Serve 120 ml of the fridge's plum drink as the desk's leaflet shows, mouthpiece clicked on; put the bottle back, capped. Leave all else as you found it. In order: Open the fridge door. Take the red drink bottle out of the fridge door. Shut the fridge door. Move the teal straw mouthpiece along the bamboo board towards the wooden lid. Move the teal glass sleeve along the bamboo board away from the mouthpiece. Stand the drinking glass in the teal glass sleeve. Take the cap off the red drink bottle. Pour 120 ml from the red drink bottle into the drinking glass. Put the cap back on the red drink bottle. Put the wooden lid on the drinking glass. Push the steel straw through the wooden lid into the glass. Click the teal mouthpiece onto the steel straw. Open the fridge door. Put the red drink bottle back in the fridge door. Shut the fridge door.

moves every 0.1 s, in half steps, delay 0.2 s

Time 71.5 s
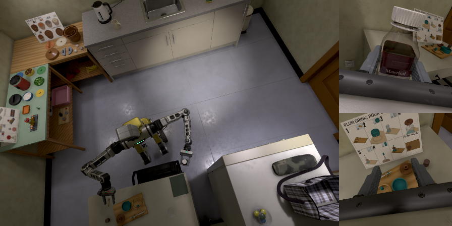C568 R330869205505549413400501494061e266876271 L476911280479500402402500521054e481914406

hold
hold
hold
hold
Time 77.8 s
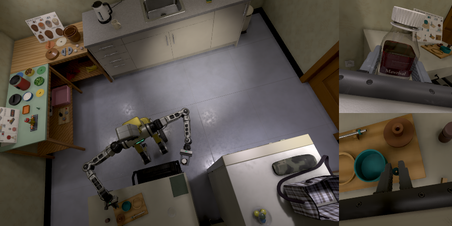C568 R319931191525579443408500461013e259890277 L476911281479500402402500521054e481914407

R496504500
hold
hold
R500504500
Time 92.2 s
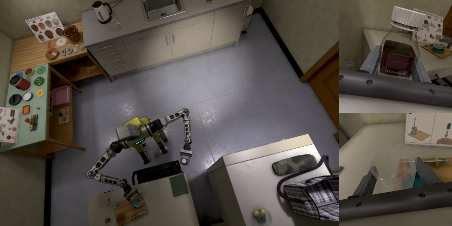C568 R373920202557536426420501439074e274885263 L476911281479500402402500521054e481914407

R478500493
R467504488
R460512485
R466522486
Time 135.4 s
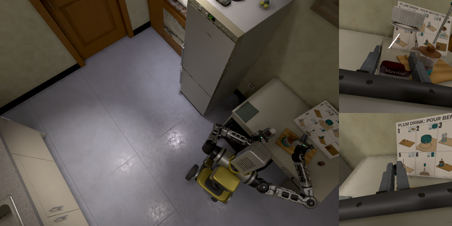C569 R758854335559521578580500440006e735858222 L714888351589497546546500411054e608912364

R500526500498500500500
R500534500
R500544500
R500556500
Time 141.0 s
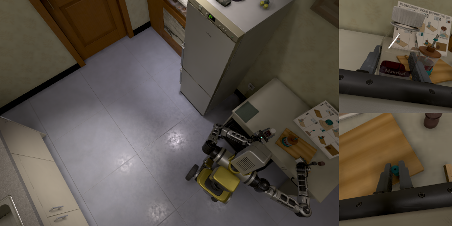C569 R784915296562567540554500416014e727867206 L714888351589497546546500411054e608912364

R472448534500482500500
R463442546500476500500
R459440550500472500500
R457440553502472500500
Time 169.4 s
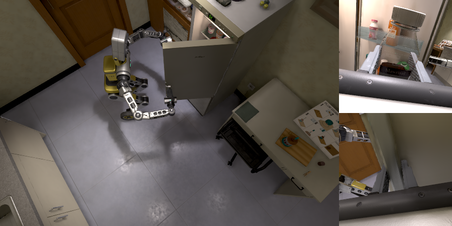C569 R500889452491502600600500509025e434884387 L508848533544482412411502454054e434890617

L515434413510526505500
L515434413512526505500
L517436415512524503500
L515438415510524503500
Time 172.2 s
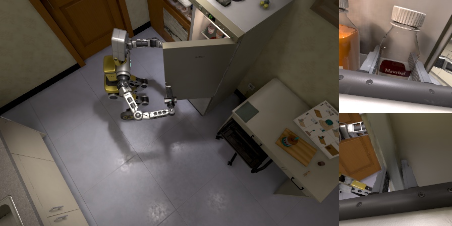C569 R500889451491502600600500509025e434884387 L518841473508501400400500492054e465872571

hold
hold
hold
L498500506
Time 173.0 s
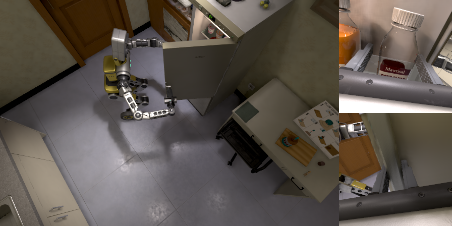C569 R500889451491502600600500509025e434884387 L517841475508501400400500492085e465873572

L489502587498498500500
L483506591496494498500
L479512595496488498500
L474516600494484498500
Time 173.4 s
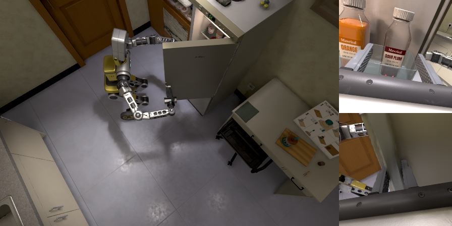C569 R500889451491502600600500509025e434884387 L515841493509500400400500491085e460878589

L472520600494482496500
L470522600492480496500
L470520600492480496500
L470520600492482496500
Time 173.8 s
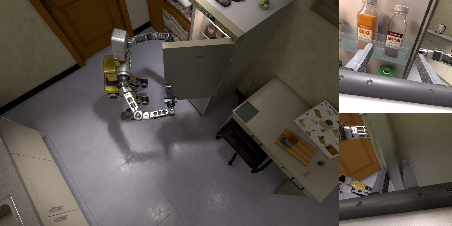C569 R500889451491502600600500509025e434884387 L511844512520496402402501480085e450884603

L470520600492482496500e412520565
L470522600492480498500
L470520602492480496500
L472520602492480496500
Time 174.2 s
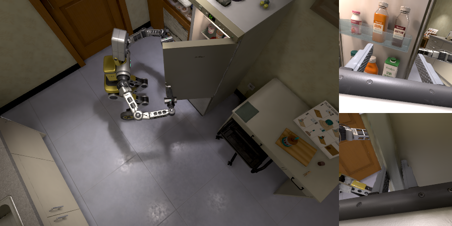C569 R500889451491502600600500509025e434884387 L504849534534490407406502465085e432890619

L472520602492480496500
L472520600492482496500
L471520598494482496500
L477516581494484496500
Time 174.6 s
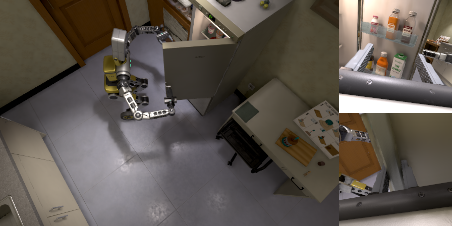C569 R500889451491502600600500509025e434884387 L497854559550483415414501449085e405893630

L483510559494488498500
L492506537
L497502516
hold
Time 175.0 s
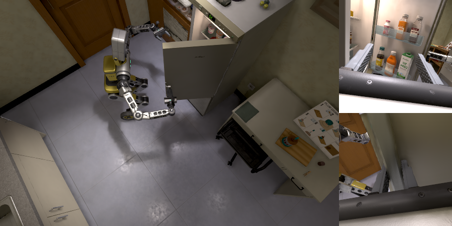C569 R500889451491502600600500509025e434884387 L492858574558480421419500441085e394895630

L500500502500498500500
hold
hold
R490498509
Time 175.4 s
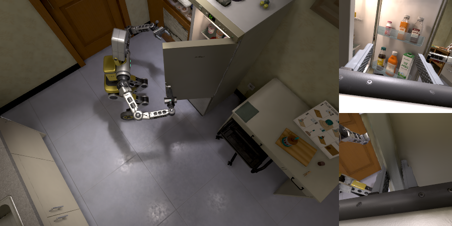C569 R500889451491502600600500509025e434884387 L492858575558479421420500441085e394895630

R489498519500498498500
R488498537500504498500
R487498555502512498500
R488498573502516498500
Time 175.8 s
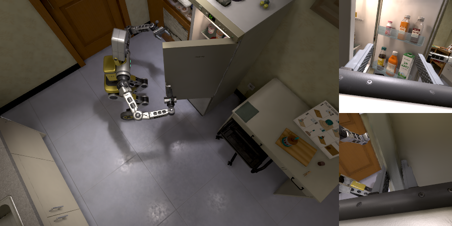C569 R500889453492502600600500508025e433884387 L492858575559479422420500440085e393895630

R491498587504520498500
R495498594504526498500
R503500596504530498500
R511500596504532498500
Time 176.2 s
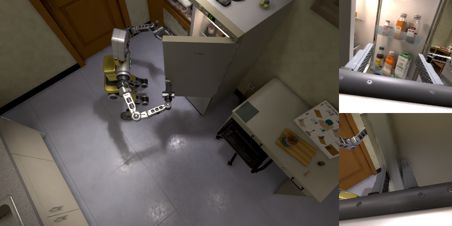C569 R500889468507502600600500493025e429884385 L492858575559479422420500440085e393895630

R521500595504536498500
R531498590504540498500
R539498586504540498500
R545498584504538498500 L500500500
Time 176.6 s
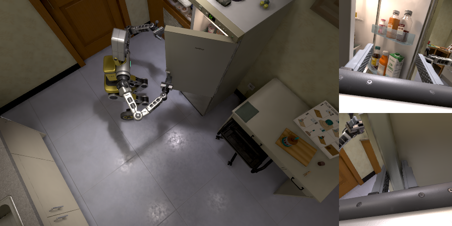C569 R502889489528502596596500472025e434887388 L492858575559479422420500440085e393895630

R551496579504536498500
R558496577504534498500
R564496574504534498500
R572496570502532498500
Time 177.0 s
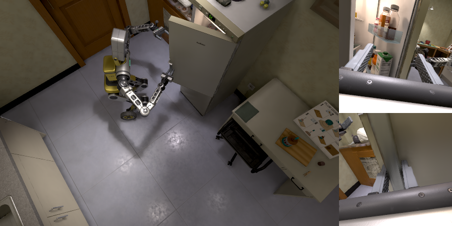C569 R509888510549501587587500451025e449885398 L492858575559479422420500440085e393895630

R578496566502532498500
R583496559502532498500
R589496555502532498500
R589494545502532498500
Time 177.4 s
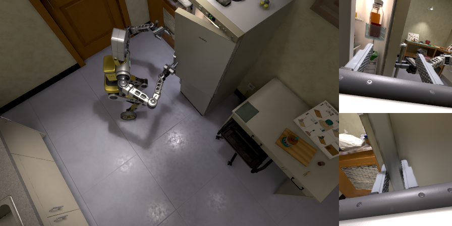C569 R520888529565500576576500435025e465883418 L492858575559479422420500440085e393895630

R584494533500530498500
R575494518500524498500
R564494506500520500500
R554496497
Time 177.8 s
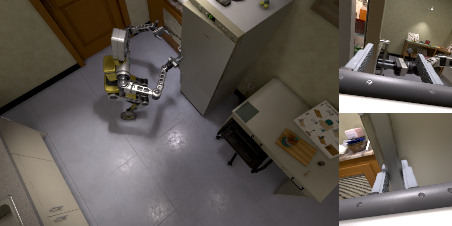C569 R532888545577500564564500423025e472884440 L492858575559479422420500440085e393895630

R546496491
R535496486498506500500
R535498488498504502500
R535498490
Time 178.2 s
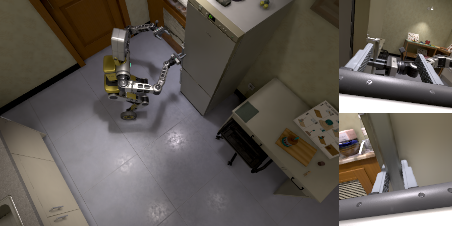C569 R539888551580500560560500420025e473883449 L492858575559479422420500440085e393895630

hold
hold
hold
R504504500500500500500
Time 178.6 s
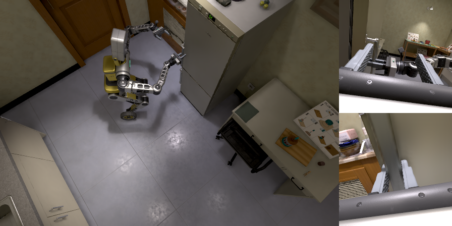C569 R539888551580500560560500420025e472883450 L491858575558479422420500440085e393895630

hold
hold
hold
hold
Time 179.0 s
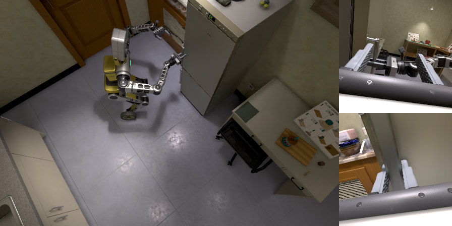C569 R539888551580500560560500420025e473883449 L492858575558479422420500440085e394895630

R500502500
hold
hold
hold
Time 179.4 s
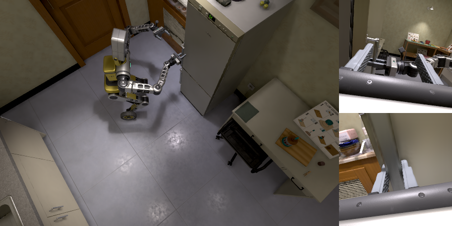C569 R539888551580500561561500420025e473883449 L492858575559479422420500440085e393895630

R500500500
hold
hold
hold
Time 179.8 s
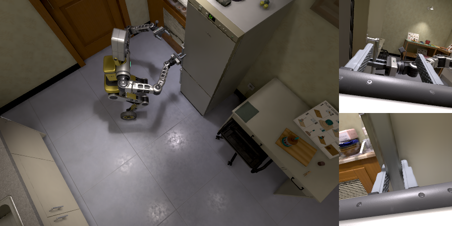C569 R539888551580500561561500420025e473883449 L492858575559479422420500440085e393895630

R500500500500500500536
hold
hold
hold
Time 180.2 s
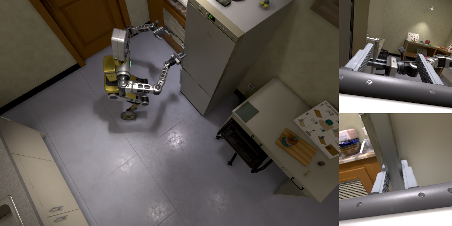C569 R539888551580500561561500420027e473883449 L492858575559479422420500440085e393895630

R502500498
R507498488498504500500
R507498474
R480496463
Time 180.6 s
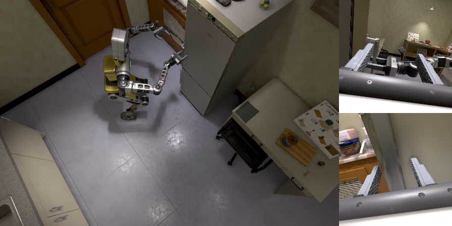C569 R539889551580500561561500420061e473883449 L492858575559479422420500440085e393895630

R449498455
R435500454
R435500456
R450498465
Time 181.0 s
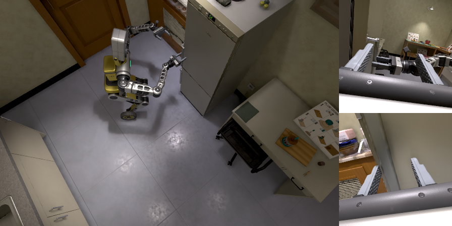C569 R535888543581501559559499419061e472883441 L492858575558479422420500440085e393895630

R467498476
R483500489
hold
hold
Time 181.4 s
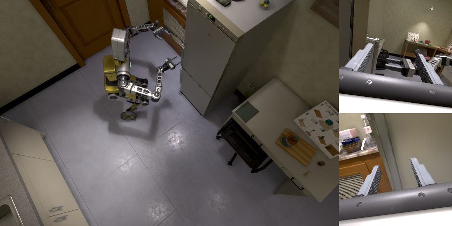C569 R524888535581501559559499419061e470884431 L492858575558479422420500440085e393895630

hold
hold
hold
hold
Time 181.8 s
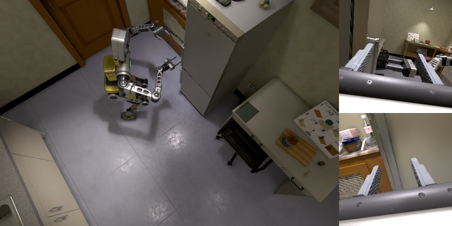C569 R523888535581501559559499419061e470884431 L492858575559479422420500440085e393895630

hold
hold
hold
hold
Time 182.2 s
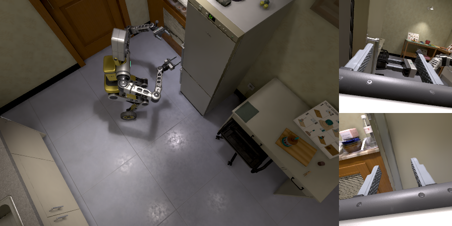C569 R523888535581501559559499419061e470884431 L492858575559479422420500440085e393895630

hold
hold
hold
hold
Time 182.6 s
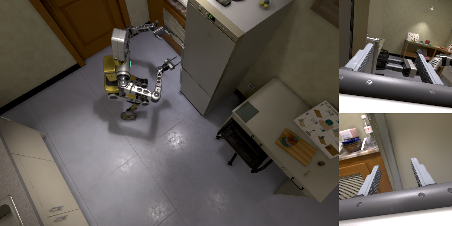C569 R523888535581501559559499419061e470884431 L492858575559479422420500440085e393895630

hold
hold
hold
hold
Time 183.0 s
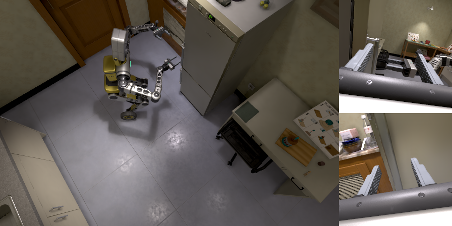C569 R523888535581501559559499419061e470884431 L492858575559479422420500440085e393895630

done
